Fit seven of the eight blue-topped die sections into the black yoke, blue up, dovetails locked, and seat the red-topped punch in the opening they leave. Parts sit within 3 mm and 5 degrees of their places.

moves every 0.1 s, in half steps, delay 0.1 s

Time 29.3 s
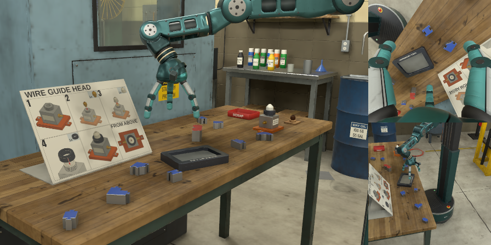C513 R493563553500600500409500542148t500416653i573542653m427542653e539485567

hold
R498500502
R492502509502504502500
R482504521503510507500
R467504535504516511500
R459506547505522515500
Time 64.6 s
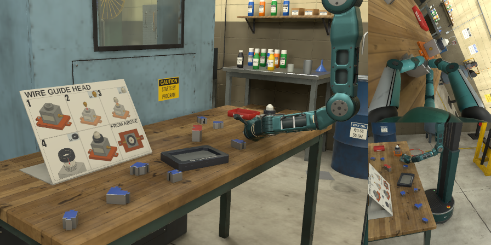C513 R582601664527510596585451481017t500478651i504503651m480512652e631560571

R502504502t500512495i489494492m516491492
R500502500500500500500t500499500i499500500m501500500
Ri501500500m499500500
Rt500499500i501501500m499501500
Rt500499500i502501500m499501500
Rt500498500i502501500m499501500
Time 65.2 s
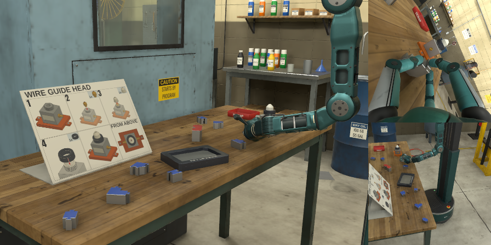C513 R582601664526509596585451482022t500475652i506504652m477513652e632560570

Rt500490500i513507500m493504500
Rt500488500i519511500m492505500
Rt500492501i518511501m494503500
Rt500499500m499501500
Rt500503500m502499500
Rt500504500m503498500
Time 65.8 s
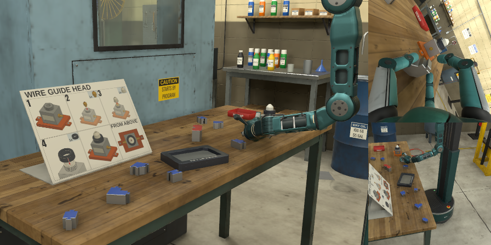C513 R582601664526510596585451481049t500465652i525514652m470517652e632560570

hold
R500500500498500502500
R500498500494500501500
R502498502489500502500
R502498502485500503500
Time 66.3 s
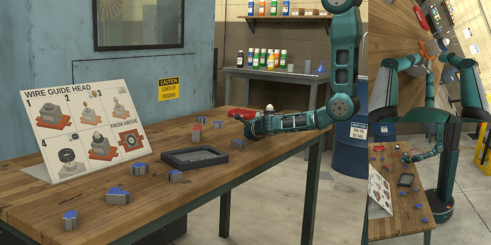C513 R582601664526512596585451482046t500469652i527515652m473516652e632560570

R502498502481500507500
R501496504474500508500
R503496507468502508500
R503496509464502510500
R501496508457500513500
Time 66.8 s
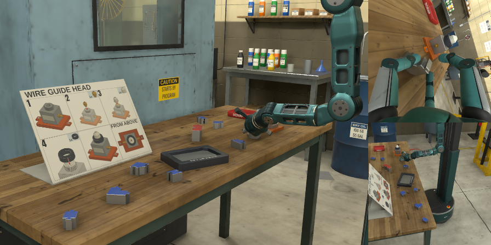C513 R583601665526532591588453491046t500469652i527516652m473516652e632560569

R500496510451500513500
R500498512447500515500
R501500514444500516500
R501502514444500516500
R502502513444500516500
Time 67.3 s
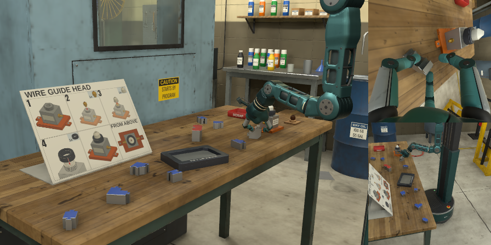C513 R583601667520571568593465510046t500469652i527516652m473516652e625561575

R504504513442500516500
R504504513442500516500
R504504511444500516500
R504506511444500516500
R504506511445500514500
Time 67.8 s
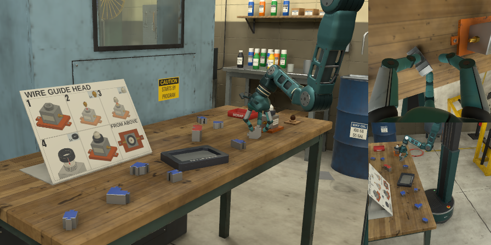C513 R584603669506597525597488523046t500469652i527516652m473516652e617558597

R503506509445502514500
R503506507447502515500
R503506507448500515500
R501506504459500511500
R502504502472500507500
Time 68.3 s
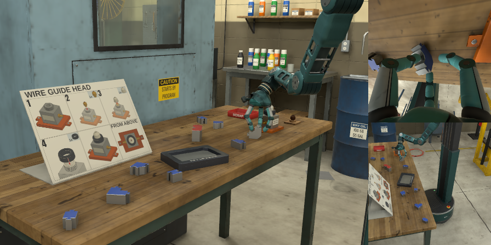C513 R584604670493597476597512523046t500469652i527516652m473516652e616546623

R500504500483500505500
R500502498491500504500
R500500498496500501500
hold
hold
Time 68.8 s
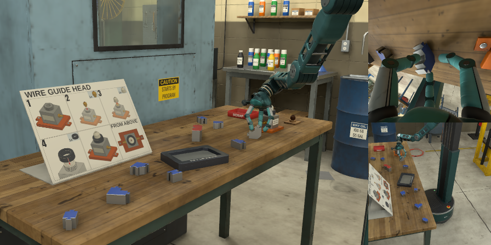C513 R584605670489591461596520520046t500469652i527516652m473516652e616539633

hold
hold
R496502497500502500500t500503500i498499500m502499500
R494502497t500505500i496497500m504498500
Rt500505500m504498500
Rt500505500i496497500m504498500
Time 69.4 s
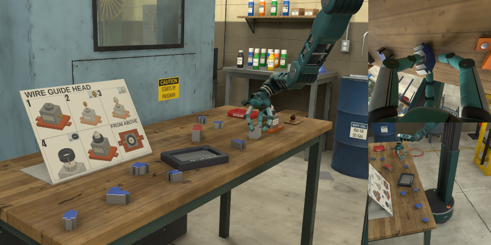C513 R584605670489591461596520519042t500471652i526515652m474515652e616539632

Rt500505500i496497500m504497500
Rt500505500i496497500m500500499
Rt500501500i496497500
Rt500499500i496497500
Ri496497500
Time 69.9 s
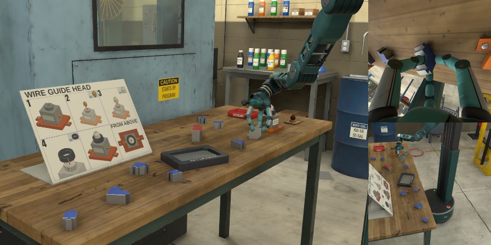C513 R583605670489591461596520519033t500476653i519511653m476514652e616539632

Ri495497500m499500501
Ri495497500
R500500498i495497500
Ri495497500
Ri495497500
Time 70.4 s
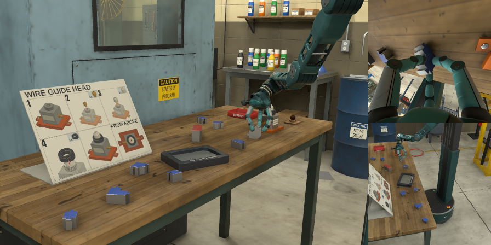C513 R584605670489591461596520519029t500475653i513507653m475515653e616539632

Ri495497500
Ri495497500
Rt500505498i495497497m506497498
Rt500508497i493496495m509495497
Ri493496495m509495497
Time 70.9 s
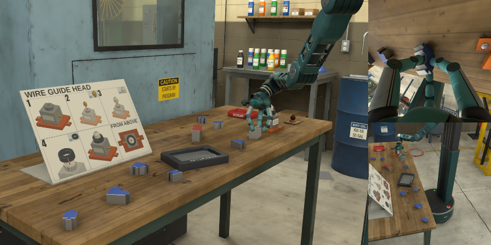C513 R584605670489591461596520519025t500475653i508504653m475514653e616539632

Rt500507498
Rt500507498i493496496m508495497
Rt500508497i492495495m509494496
Rt500509497i491494495m511493496
R500498498502500500500t500510496i490494494m512493495
R498498498504500499500i490493493m513492494
R499496496509500497500t500511495i489493492m514491493
R497494493513500496500t500512495i488492492m515491493
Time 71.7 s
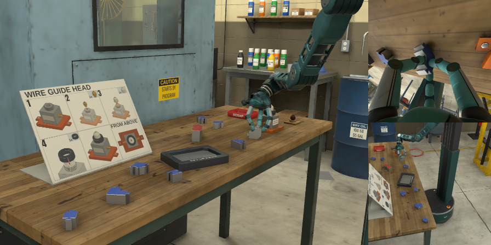C513 R583605669489592463596519520020t500478652i506503651m478513652e616541631

R497492491518500493500t500513494i488492492m516490492
R496490489524500492500t500514494i487492492m517489492
R496490487532500492500i487492491m518489491
R496488487536500490500t500515493i486491490m519488490
R496488487537500488500t500516492i486491489m520487489
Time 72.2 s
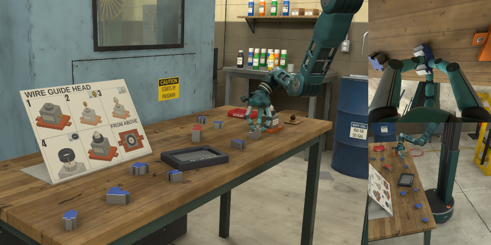C513 R583603667495599484597508523018t500478652i504503651m478513652e616550618

R496488489537500488500t500517492i485490489m520487488
R496492489539500489500t500518491i485490489m521486487
R496494489539500489500t500519491i485490489m522485487
R498496489537500488500t500520490i485490488m523485486
R497498491537500488500t500521490i484490488m524484486
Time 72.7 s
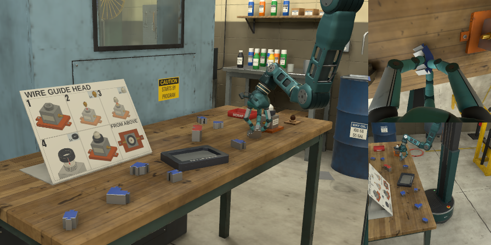C513 R582602666506598519597490522016t500478652i503502650m479512652e616557599

R497500491539500489500t500521489i484489487m525483485
R497502491539500489500t500522489i483489487m525482484
R497506491539500489500t500523488i482488486m526482483
R497508491539500489500i482488485m527481482
R498510489539500489500i483488486m527481482
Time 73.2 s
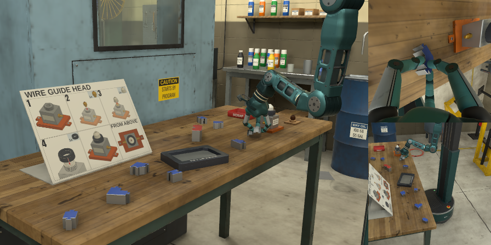C513 R582602665516585551595473515016t500479652i502501650m479512652e620560583

R500512490537500488500i483489486m527481482
R499514492537500488500i483489486m526480482
R499516492537500488500i483489487m526480482
R497518491535500488500i484489487m526480482
R497518491530500489500i484489487m526480482
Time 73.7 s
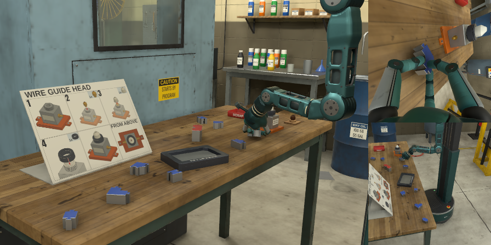C513 R582605663524560576591460504016t500479652i502501650m479512652e628561571

R499516494524500492500t499523487i484489487m526479482
R499514496515498495500i484489487m526479481
R500510498509500497500i484489487m526479481
R500508500504500499500t499524487i485489488m526479481
Rt499524487i485489488m526479481
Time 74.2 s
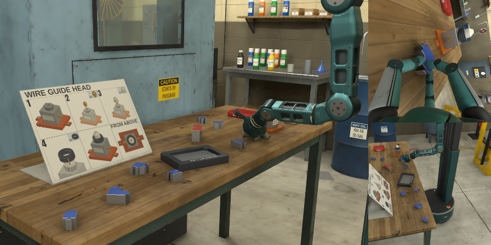C513 R581607662526544586589455496015t500479652i502501649m479512651e631560570

R500506500500500500500t499524487i486490489m526479481
Rt499524487i486490489m526479481
Rt499524487i486490489m526478481
R502504502t499518491i489492492m521484487
R500504502498500500500t500506498i496497498m507494497
R500502500500500500500t500499500i501500500m499500500
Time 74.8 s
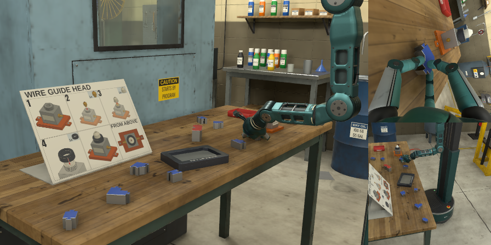C513 R581607661525543587589455496016t500479652i502501649m479512652e631560570

Rt500499500i501501500
Rt500498500i502501500m499501500
R500498500t500498500i502501500m499501500
R500496500t500494500i508504501m495503500
R500496500t500489500i519511502m490506500
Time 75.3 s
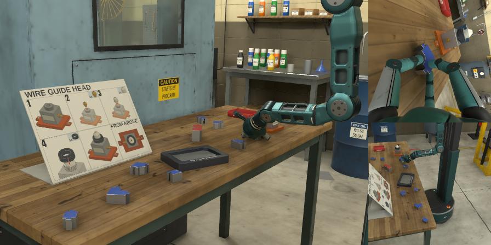C513 R581607661525542587589455496022t500475652i504503650m476514652e632560569

Rt500492500i522513502
Rt500497500m496503500
Ri510506501m501500500
Rm503498500
R500490500m504498500e500490500
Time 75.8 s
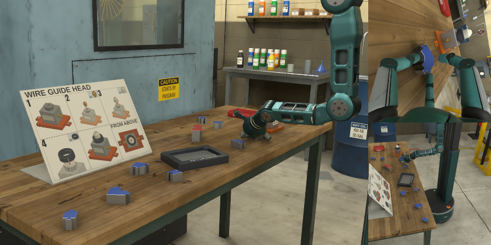C513 R581606661525543587589455496050t500467652i527515652m468518652e632560569

R500474500m503498500e500474500
R500458500e500460500
R500448500e500456500
R500448500e500456500
R500454500e500458500
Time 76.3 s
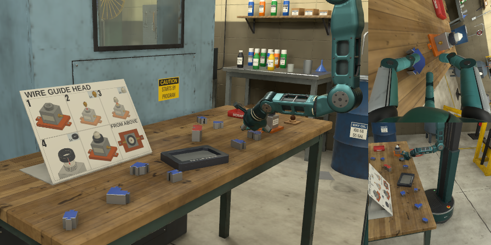C513 R581597661525543587589455496048t500468652i528516652m472516652e632553569

R500462500e500458500
R500474500e498460502
hold
hold
hold
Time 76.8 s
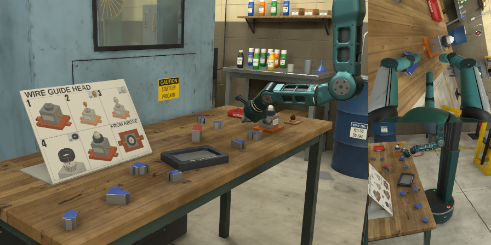C513 R581590661525543587589455496048t500468652i528516652m472516652e632543569

hold
R500498500
R500498500498500500500t500496500i504502500m496502500
R502498502492500501500
R503498505482498501500t500496500
R503496509467496504500
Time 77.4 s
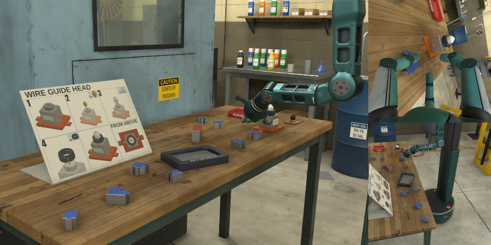C513 R581590661525545586589455497053t500465652i530517652m469518652e631544569

R502498513446492506500
R501498518425488511500
R500502522412484515500
R501510527405484519500
R504520525409486518500
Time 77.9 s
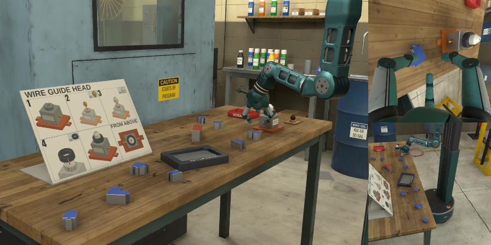C513 R581591664514584553591468527057t500463652i532518652m468519652e621544581

R506526521428488515500
R506528513451492512500
R504524503475498506500
R500516498489500502500
R499510496
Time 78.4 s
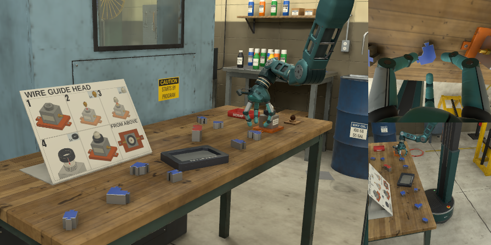C513 R582598667500600501589499545057t500463652i532518652m468519652e615537610

R500504500
hold
hold
hold
hold
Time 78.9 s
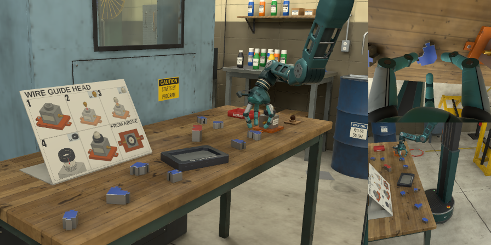C513 R582599667500600500589500545057t500463652i532518652m468519652e615536611

R500508500t500504500i497498500m503498500
R500520502t500505500i496498500m504498500
R500532502t500505500
R502536502t500505500i496498500m504498500
R502532500t500505500i496498500m504498500
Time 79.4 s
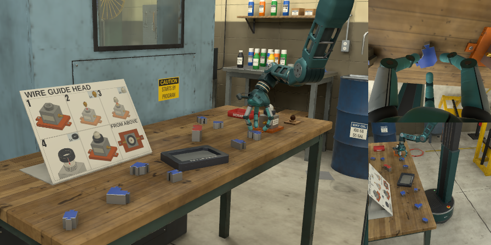C513 R582603667500600500589500545049t500468652i528516652m471517652e614536612

R500522500t500505500i496498500m504498500
R500512500t500505500i496498500m504498500
Rt500499500i496498500m504498500
Rt500499500i496498500m504498500
Ri496498500m499500500
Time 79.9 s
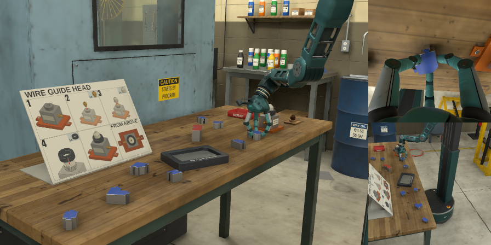C513 R582608667500600500589500545039t500473653i523514652m475514652e614535613

Rt500507498i493496497m508496497
Rt500519492i480488489m521488489
Rt500527487i471483481m531482481
hold
Rt500525488m529483482
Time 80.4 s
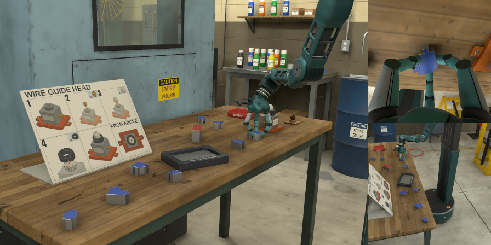C513 R582609667500600500589500545033t500473652i520512651m478513651e614535613

Ri473484483
Rm528484483
hold
hold
R498496500
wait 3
R500490500
R500482500
